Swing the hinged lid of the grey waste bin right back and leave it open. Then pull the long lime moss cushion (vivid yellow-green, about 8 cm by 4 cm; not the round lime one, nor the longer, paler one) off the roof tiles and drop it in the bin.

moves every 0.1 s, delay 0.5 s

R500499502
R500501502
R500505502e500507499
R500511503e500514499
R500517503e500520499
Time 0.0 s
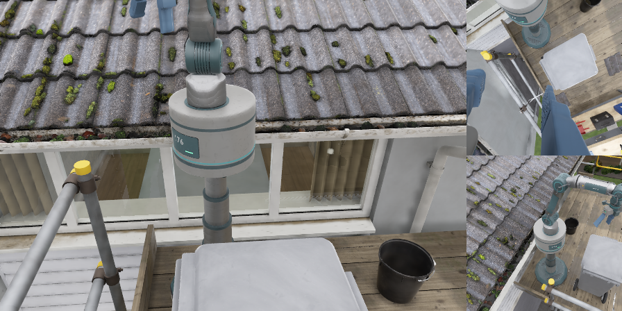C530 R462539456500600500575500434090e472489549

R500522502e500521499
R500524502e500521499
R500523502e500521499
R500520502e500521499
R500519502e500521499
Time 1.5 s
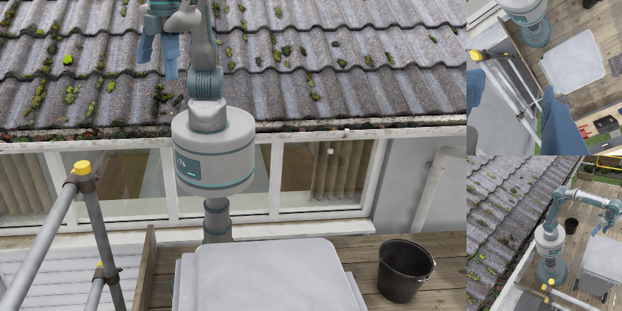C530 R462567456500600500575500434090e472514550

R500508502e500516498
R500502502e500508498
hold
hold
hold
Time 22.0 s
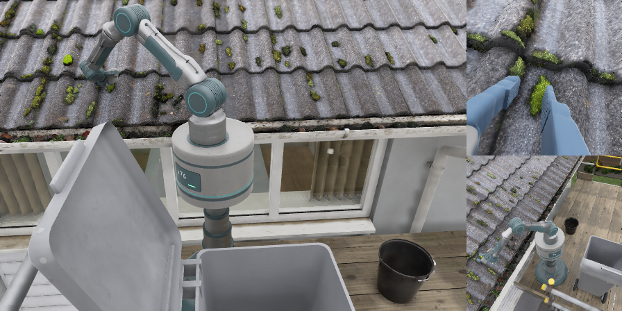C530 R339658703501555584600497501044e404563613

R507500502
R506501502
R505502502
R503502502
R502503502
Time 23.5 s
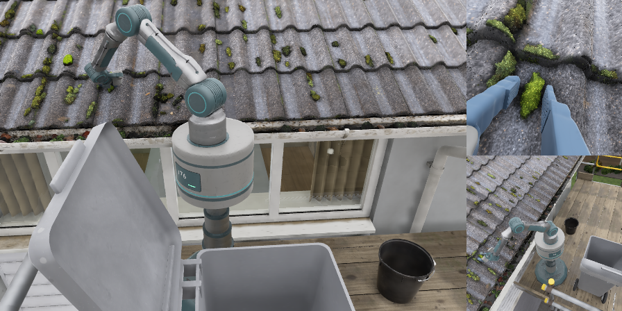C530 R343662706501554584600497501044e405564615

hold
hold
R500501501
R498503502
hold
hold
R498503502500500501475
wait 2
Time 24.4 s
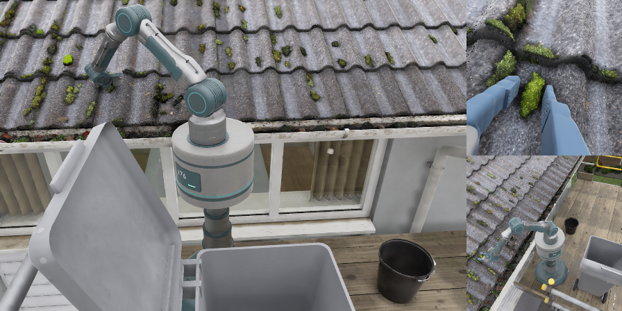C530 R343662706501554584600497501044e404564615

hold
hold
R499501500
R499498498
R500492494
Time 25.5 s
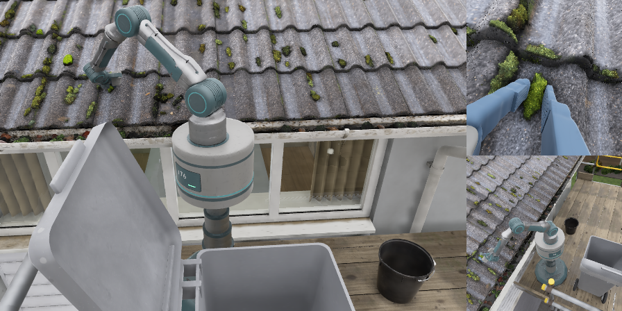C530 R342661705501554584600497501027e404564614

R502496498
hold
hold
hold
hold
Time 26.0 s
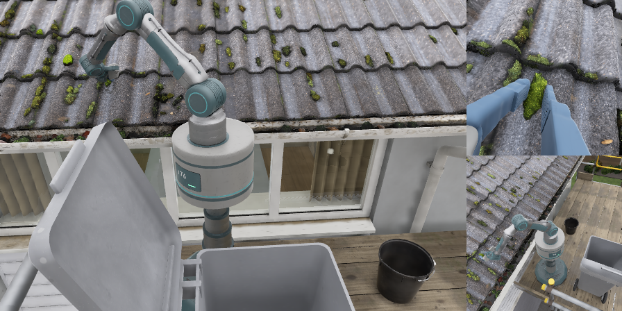C530 R343650697501554584600497501027e409556608

R502498493500499499500
R502497484499498499500
R504496466498495497500
R506496450498492495500
R506495434497489494500
R507496426497487494500
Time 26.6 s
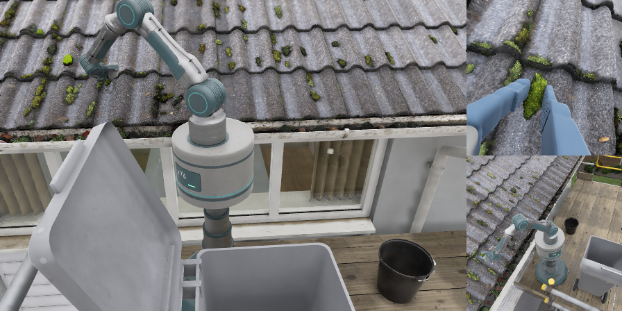C530 R343649696501554584600497501027e409555607

R509496423497486494500
R510497423497486494500
R511497422497485494500
R512497422498484495500
R514497422498484495500
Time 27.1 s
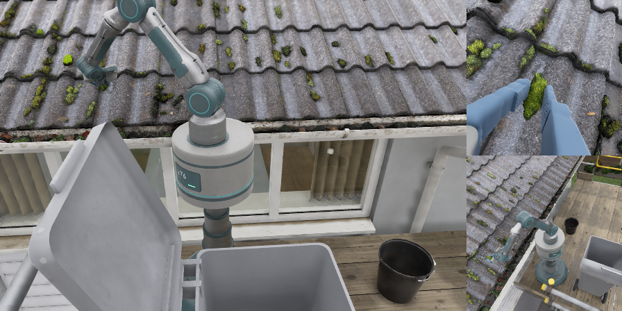C530 R345647671493557582598490516027e414547597

R516497423498484495500
R518497423499484496500
R520497424499485496500
R523497425500485496500
R526498425500486496500
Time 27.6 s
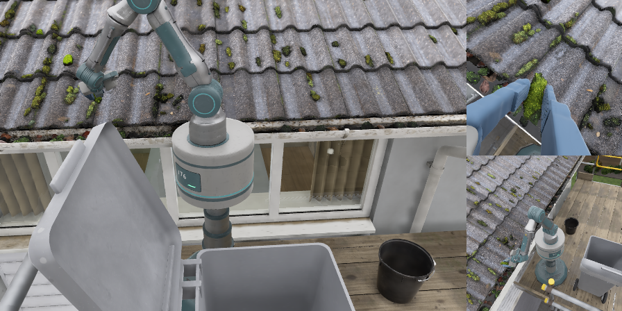C530 R350646629476561576588481543027e427537579

R530499427500487496500
R534501428501487495500
R539503431501487495500
R544505434501488494500
R549507438502489494500
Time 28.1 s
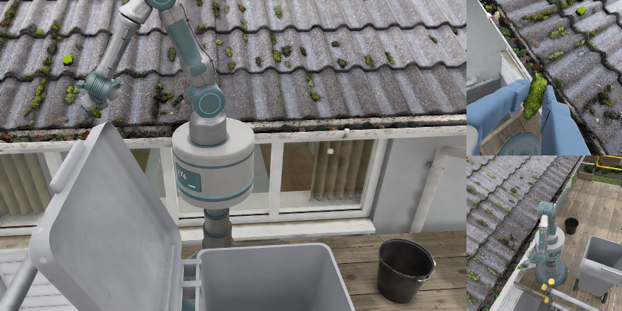C530 R360645588460563567571475566026e442531565

R552510442503489494500
R555512445503487494500
R558513448504485494500
R560515452504483495500
R560517455504481495500
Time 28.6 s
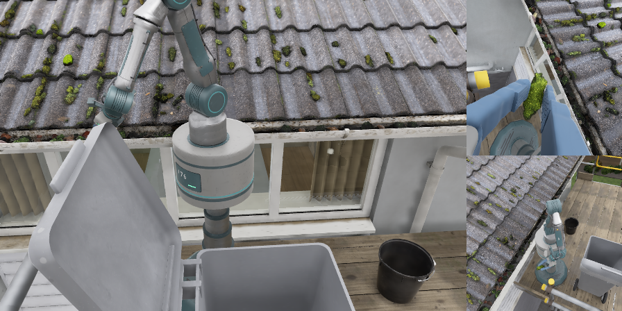C530 R380646551451564558551467579026e452530555

R559519457504479495500
R559520460504477496500
R559522462503475497500
R558523463502474498500
R557524462501473498500
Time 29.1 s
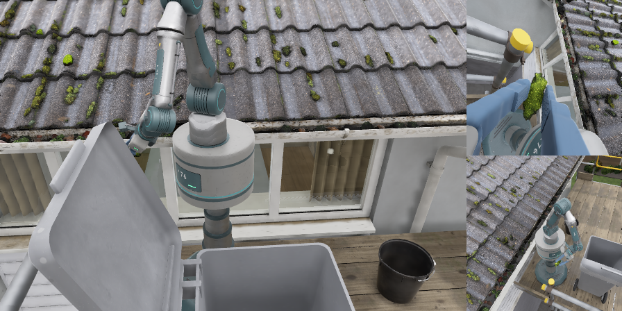C530 R410653523441564549525457587026e462532542

R556526460500473497500
R555527457498474496500
R554528454496476496500
R553529451495477495500
R553530448494478495500
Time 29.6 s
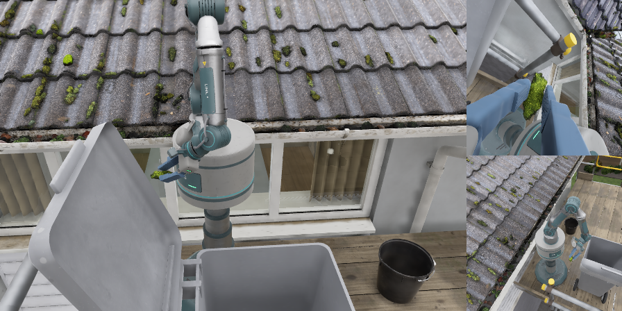C530 R441665502426564523484451585026e480537528

R553531446494479494500
R553531445494480494500
R551531445494481494500
R551532445493482494500
R551533445493482494500
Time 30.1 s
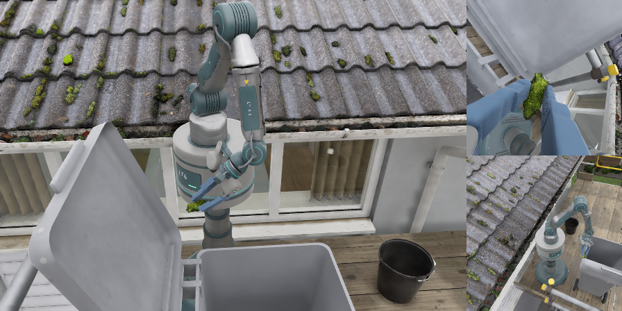C530 R470679477427567486446456572026e501547519

R551533446494482494500
R549533447494483494500
R547532450494484495500
R541528457495486496500
R533522466495488496500
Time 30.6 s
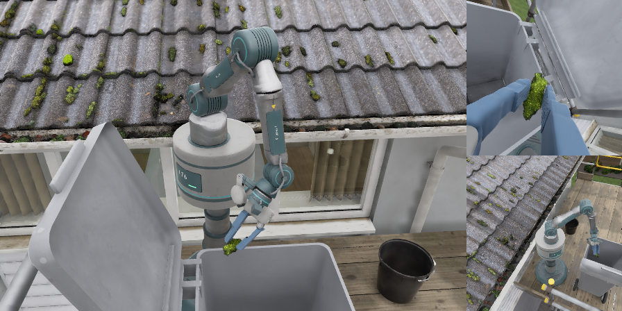C530 R497696448443570457421468553026e515562509

R522514478496492497500
R512508488498495498500
R505503495
hold
hold
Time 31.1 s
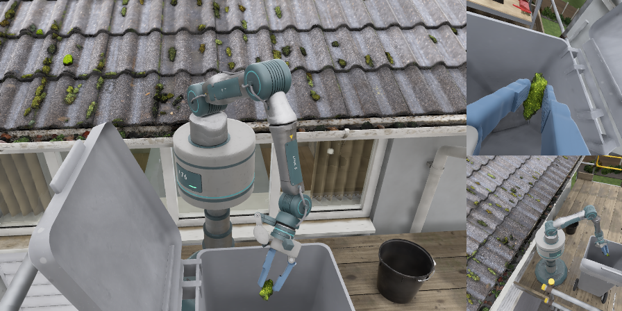C530 R521713422462569438408478532026e523582499

hold
hold
hold
R499498502
R498498502
hold
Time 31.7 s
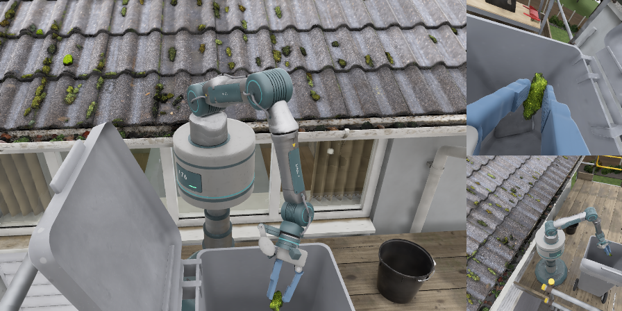C530 R526717417468568434406481527026e525588496

hold
R500498502
R500498502500499500540
R500498502500499500540
R500497501500500500540
R500495501500500500540
R501492502499500500535
R500485503
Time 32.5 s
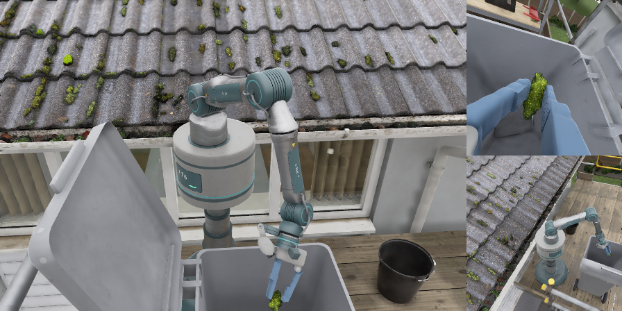C530 R525716417468568434406481527026e524587496

R501477504500500500500
R501467505
R502459506
R503455507
R503454507
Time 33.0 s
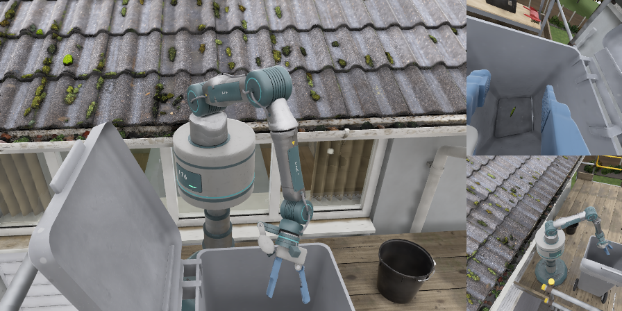C530 R526714417468568434405481526090e524586497

R502457506
R501462505
R501471504
R501480504
R501490503
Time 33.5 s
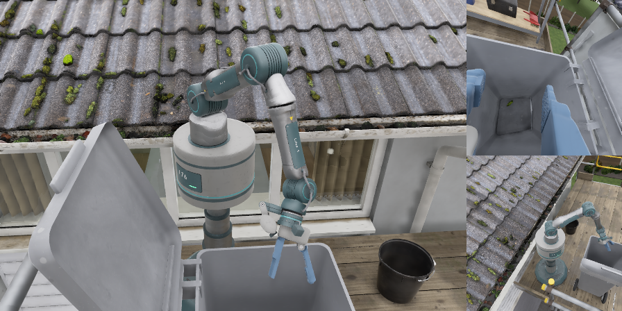C530 R527695420469568434405481526090e521572504

R500495502
hold
hold
hold
R500499501
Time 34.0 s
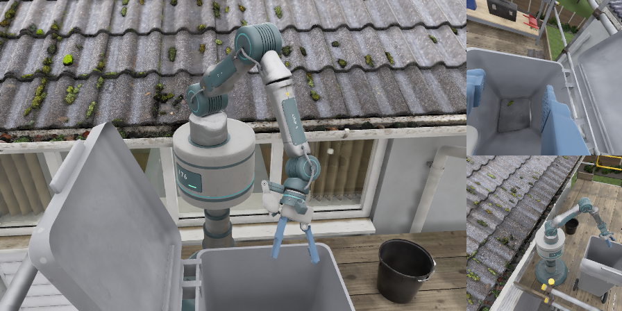C530 R528680422468568434405481526090e517560512

hold
hold
hold
hold
hold
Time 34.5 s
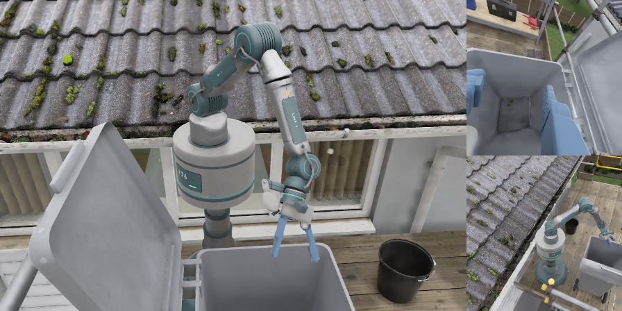C530 R528679422468568434405481526090e517559513

hold
hold
hold
hold
hold
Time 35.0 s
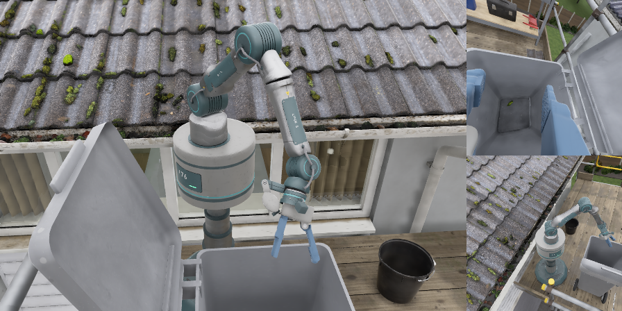C530 R528679421468568434405481526090e517560513

done
